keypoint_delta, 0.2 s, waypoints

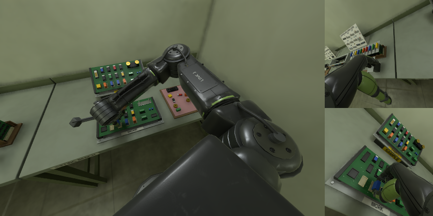R -225 469 293, 1 100 -1, -34 2 94, 12, tips 15 28 124, 15 65 125, 7 45 62, -10 43 56, -22 41 51. L -550 264 33, 1 100 0, 74 -1 -67, 96, tips 15 12 123, 21 -106 124, 4 -106 125, -13 -107 122, -28 -104 102. Base. Head -36 51. Camera 526, 0 77 63, 100 0 0

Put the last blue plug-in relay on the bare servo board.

R501505500494499513503499489t501512497i501489497m500500500r500500500l500500500 L501500500499499500500499501 B500500500
